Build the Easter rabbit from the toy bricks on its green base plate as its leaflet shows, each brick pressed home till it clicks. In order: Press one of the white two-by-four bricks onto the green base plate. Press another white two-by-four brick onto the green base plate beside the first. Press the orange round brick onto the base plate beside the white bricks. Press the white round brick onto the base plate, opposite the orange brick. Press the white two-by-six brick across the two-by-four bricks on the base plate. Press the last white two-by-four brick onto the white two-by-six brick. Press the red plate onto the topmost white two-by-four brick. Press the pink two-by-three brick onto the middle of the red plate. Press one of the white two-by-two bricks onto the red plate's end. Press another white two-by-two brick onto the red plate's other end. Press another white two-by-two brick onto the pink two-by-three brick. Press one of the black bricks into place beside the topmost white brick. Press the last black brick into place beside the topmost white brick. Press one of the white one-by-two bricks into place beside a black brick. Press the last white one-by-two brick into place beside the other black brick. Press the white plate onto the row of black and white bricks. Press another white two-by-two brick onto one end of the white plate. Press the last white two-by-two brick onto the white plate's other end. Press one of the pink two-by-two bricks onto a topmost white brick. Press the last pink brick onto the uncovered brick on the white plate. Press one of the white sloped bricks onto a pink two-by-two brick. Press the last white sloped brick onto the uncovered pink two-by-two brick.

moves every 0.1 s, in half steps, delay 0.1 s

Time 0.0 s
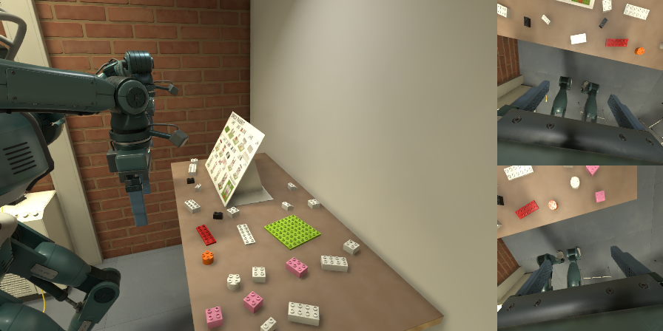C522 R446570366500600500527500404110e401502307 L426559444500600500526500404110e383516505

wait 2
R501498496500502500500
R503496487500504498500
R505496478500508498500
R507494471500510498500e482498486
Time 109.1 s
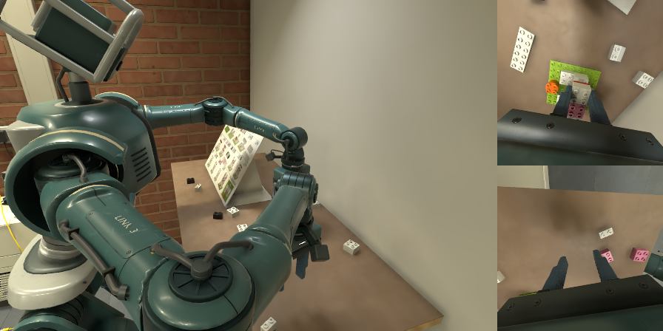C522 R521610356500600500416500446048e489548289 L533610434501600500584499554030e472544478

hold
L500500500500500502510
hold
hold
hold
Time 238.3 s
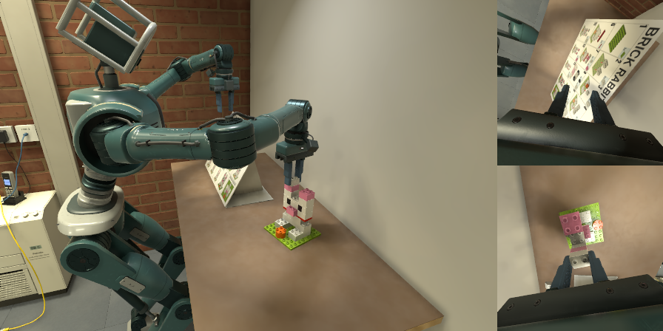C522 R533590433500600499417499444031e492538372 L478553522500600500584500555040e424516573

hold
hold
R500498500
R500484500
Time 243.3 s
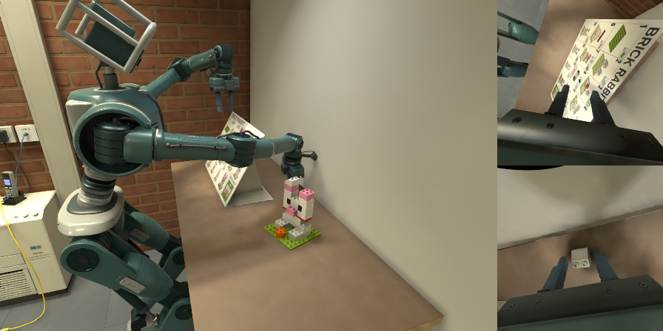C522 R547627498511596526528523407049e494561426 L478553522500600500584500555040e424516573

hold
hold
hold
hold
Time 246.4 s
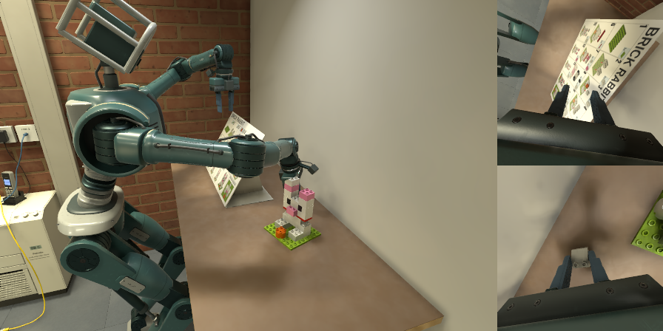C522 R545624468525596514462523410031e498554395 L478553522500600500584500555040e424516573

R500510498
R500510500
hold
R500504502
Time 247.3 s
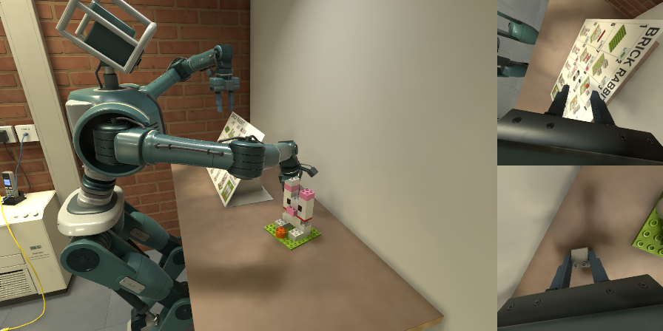C522 R545626467525596513462522410031e498555396 L478553522500600500584500555040e424516573

R500500500500500500509
hold
hold
R500494500
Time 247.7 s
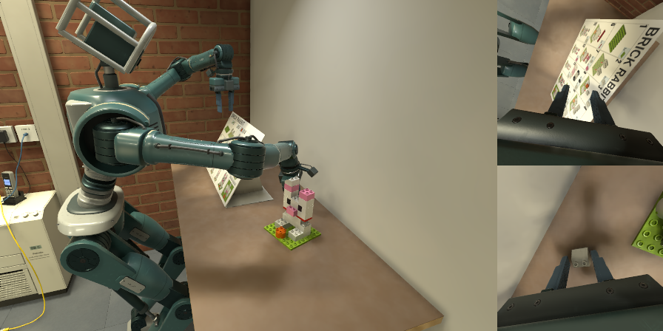C522 R545626467525596513462522410040e498555396 L478553522500600500584500555040e424516573

R500482500
R500474500499500502500
R498478499494500510500
R495486497492498517500
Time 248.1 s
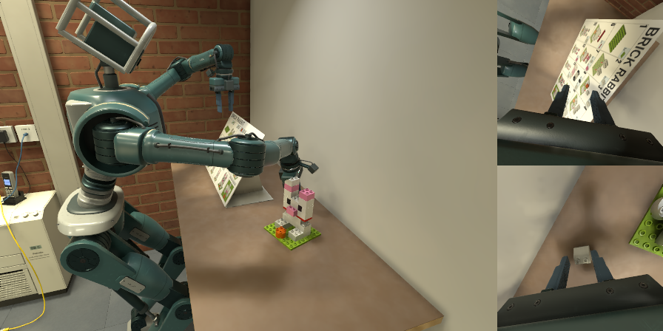C522 R545622467522597512462520410040e498553396 L478553522500600500584500555040e424516573

R493490498489496521500
R493492498488496524500
R496492499489498521500
R498494500490500517500
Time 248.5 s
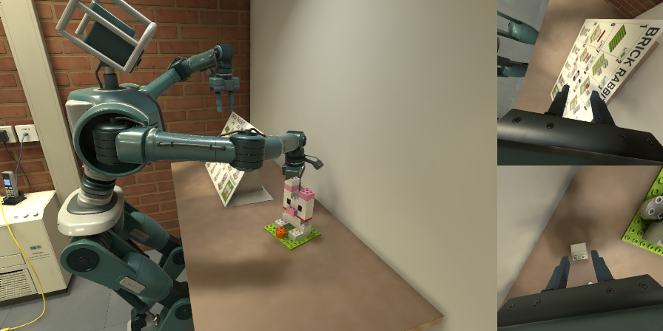C522 R544620467506600504462506408040e498553404 L478553522500600500584500555040e424516573

R500496502493500512500
R501500504496500507508
R503504505
R503504503
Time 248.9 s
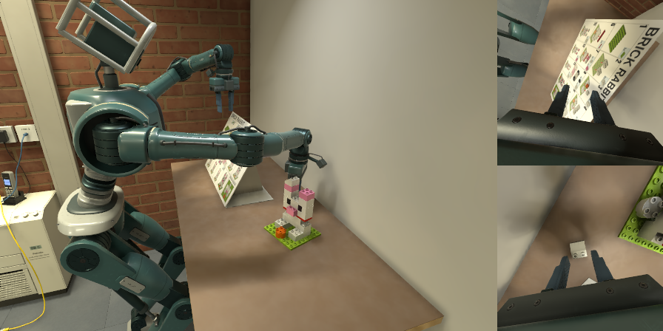C522 R544620467500600500461500408045e498553409 L478553522500600500584500555040e424516573

R502502501
hold
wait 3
R502514501
R502526501
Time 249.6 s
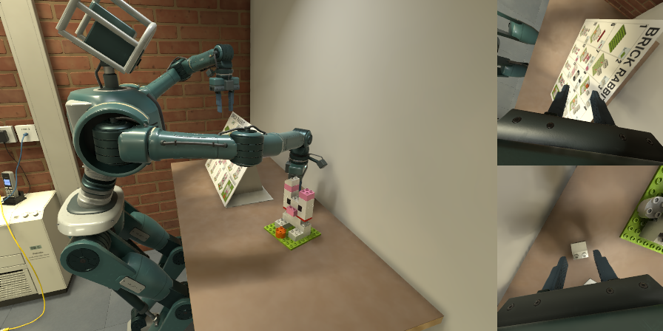C522 R545620468500600500461500408048e498553410 L478553522500600500584500555040e424516573

R500536502500502500500
R500536500
R500526500500500500500
R500514500
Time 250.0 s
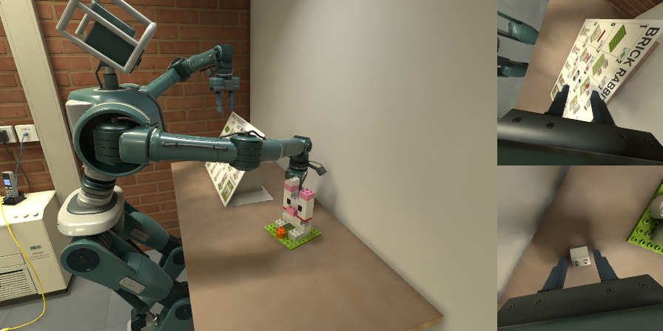C522 R545627468500600500461500408048e497557411 L478553522500600500584500555040e424516573

hold
hold
R502500500500500500472
hold
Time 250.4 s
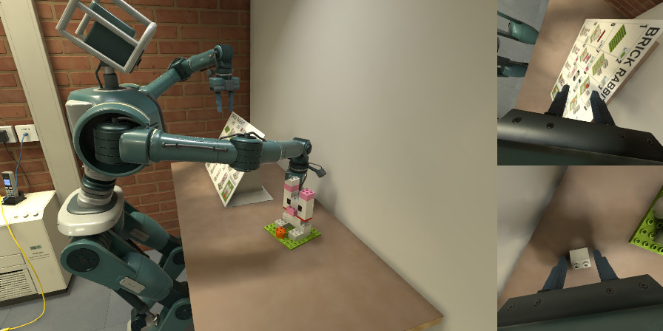C522 R545629468500600500461500408048e497558412 L478553522500600500584500555040e424516573

hold
hold
hold
hold
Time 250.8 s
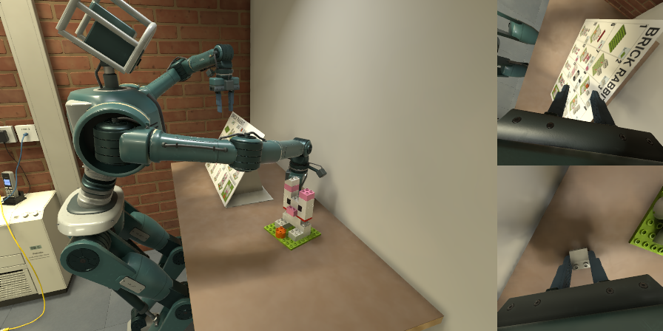C522 R545629468500600500461500408030e497558412 L478553522500600500584500555040e424516573

R500498500
R500484500
R503468495
R513454484
R524444471
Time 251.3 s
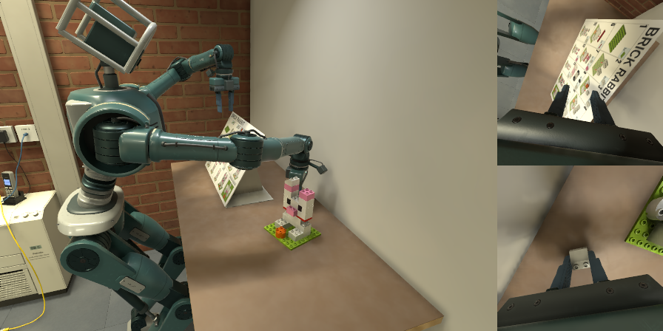C522 R545624467500600500461500408030e498556411 L478553522500600500584500555040e424516573

R532434457
R533426444
R529426435500504500500
R522428432500510500500
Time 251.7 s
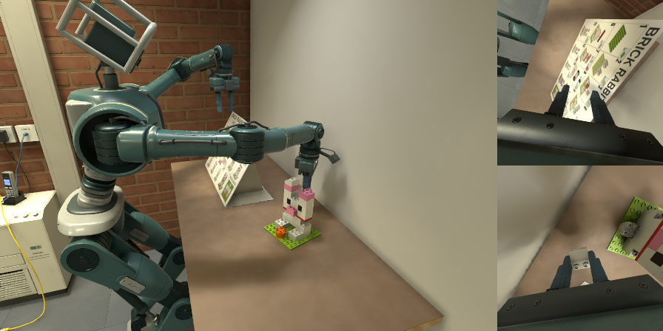C522 R553608455500600500460500408030e499547403 L478553522500600500584500555040e424516573

R514432434500520502500
R506434434500530502500
R497436431498534500500e488462439
R488436429498536500500e486460436
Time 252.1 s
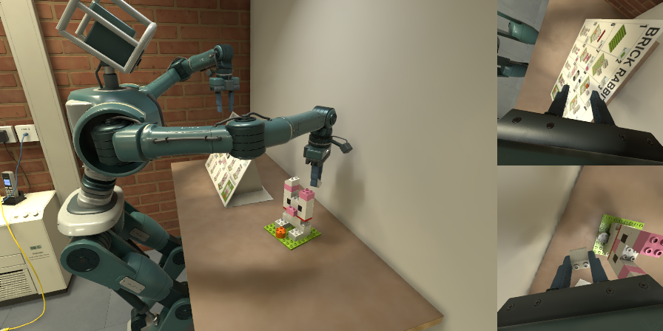C522 R555595443500600501446501416030e498542395 L478553522500600500584500555040e424516573

R476440430500536500500
R468446430500536502500
R461458438500532502500
R462470450500528502500
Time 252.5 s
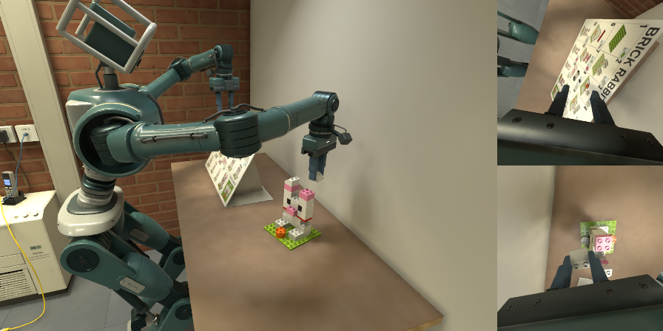C522 R548582427500600501424501435030e493534376 L478553522500600500584500555040e424516573

R468486463498520500500
R473498474498514500500
R484506486
R492510494
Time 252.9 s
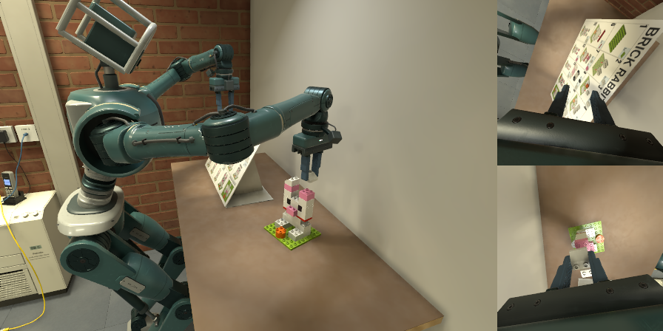C522 R543581421500600500417500444030e490534369 L478553522500600500584500555040e424516573

hold
R500504500
hold
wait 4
R499508504502502501500
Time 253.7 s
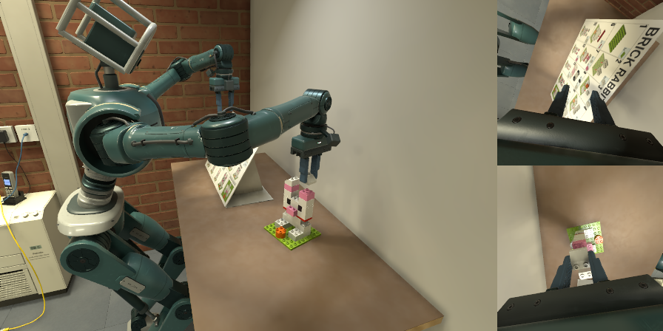C522 R542582421500600500417500444030e489535368 L478553522500600500584500555040e424516573

R496518507
R497526505
R498528500500500502500
R501524498
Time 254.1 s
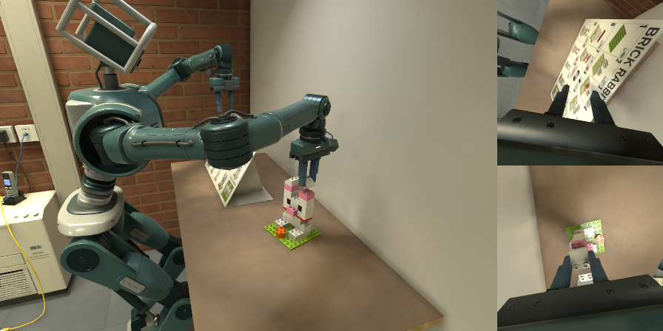C522 R542586422499600501417500444030e489536368 L478553522500600500584500555040e424516573

R501516496
R499508496
R499504496
R501502498
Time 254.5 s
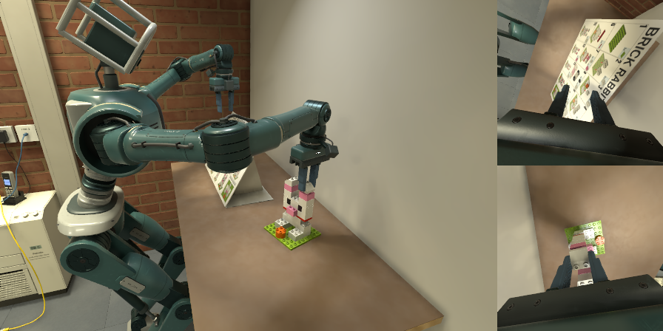C522 R542589421499600501417500444030e489538367 L478553522500600500584500555040e424516573

R503502497
R502502501
R503502503
R499502504
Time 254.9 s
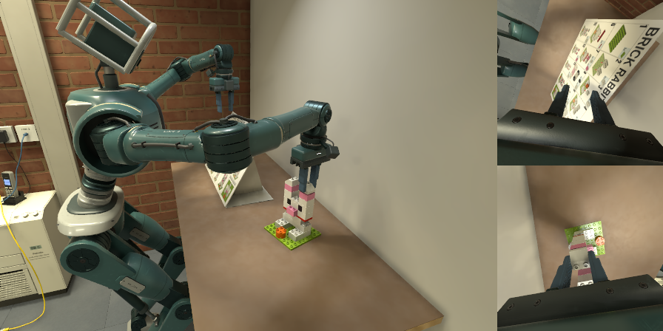C522 R542589421499600501417500444030e490538368 L478553522500600500584500555040e424516573

R497504503
R498508500
R500512498
R500516498
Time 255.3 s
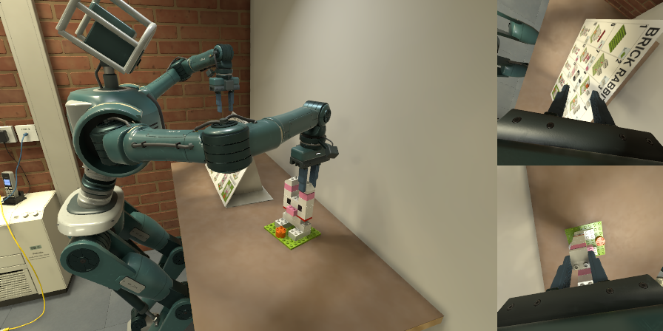C522 R542589421499600501417500444030e489538367 L477553522500600500584500555040e424516573

R500520498
R500520498
hold
R500508498
R500502498
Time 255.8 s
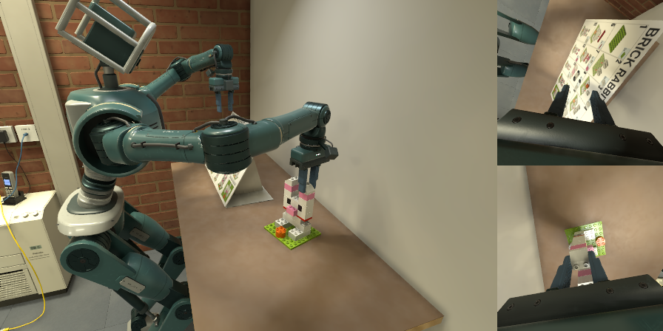C522 R542590421499600501417500444030e489538367 L477553522500600500584500555040e424516573

R500500498
hold
hold
hold
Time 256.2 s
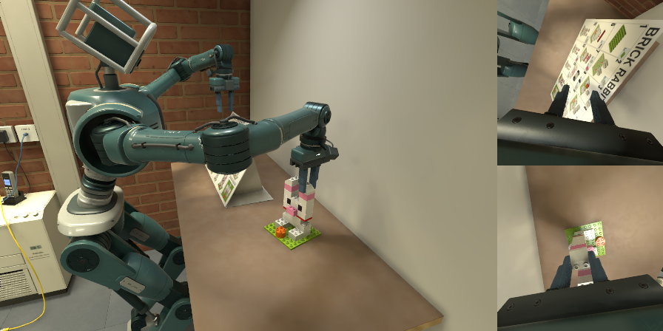C522 R542590421499600501417500444030e489538367 L478553522500600500584500555040e424516573

R500504500
R499510502
R499516502
R500520502
R500522500
R498520500
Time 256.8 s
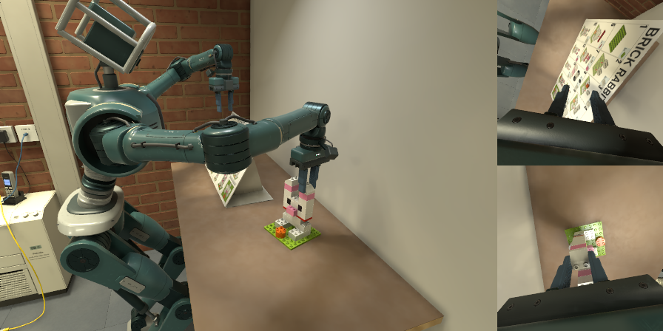C522 R542590421499600501417500444030e490538367 L477553522500600500584500555040e424516573

R498512500
R499502502
R499500502
hold
